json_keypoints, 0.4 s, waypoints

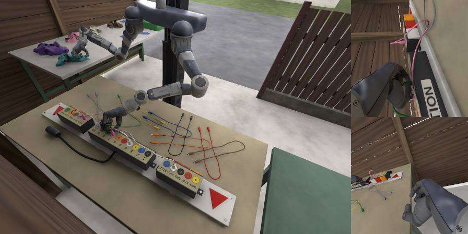R 399 -429 922, 7 82 -57, 100 -9 0, 11, tips 18 28 107, 18 66 108, 6 44 74, -9 40 66, -21 39 59. L 660 246 859, 73 35 -59, -52 85 -14, 0, tips 13 -38 104, 18 -59 110, 7 -45 63, -10 -43 56, -22 -42 51. Base. Camera 861 804 1482, -57 -43 -70, -65 76 6
{"right": {"points": [390.4, -527.5, 990.5, 383.7, -428.0, 922.0, 414.8, -430.8, 922.0], "thumb": [17.8, 28.3, 106.7], "index": [17.7, 65.5, 107.5], "middle": [6.4, 43.6, 74.4], "ring": [-9.5, 39.9, 65.8], "little": [-21.5, 39.5, 59.4]}, "left": {"points": [572.7, 203.7, 929.8, 655.0, 254.0, 857.8, 665.4, 237.1, 860.5], "thumb": [12.7, -38.1, 104.5], "index": [18.0, -59.1, 109.7], "middle": [6.6, -44.7, 62.6], "ring": [-10.0, -42.9, 55.9], "little": [-22.3, -41.8, 50.7]}, "base": [0.0, 0.0, 0.000]}

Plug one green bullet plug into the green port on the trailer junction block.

{"right": {"points": [390.6, -527.8, 989.1, 383.6, -428.2, 920.6, 415.1, -431.0, 920.6], "thumb": [17.7, 27.8, 106.6], "index": [17.7, 65.7, 107.6], "middle": [5.7, 43.4, 74.1], "little": [-21.2, 39.4, 59.1]}, "left": {"points": [570.9, 203.6, 918.8, 652.1, 254.5, 845.8, 662.7, 237.1, 848.4], "thumb": [21.2, -62.5, 86.5], "index": [25.1, -30.6, 85.7], "middle": [6.6, -44.5, 62.9], "ring": [-10.1, -42.7, 55.7], "little": [-21.3, -41.6, 51.1]}, "base": [0.0, -0.1, 0.000]}
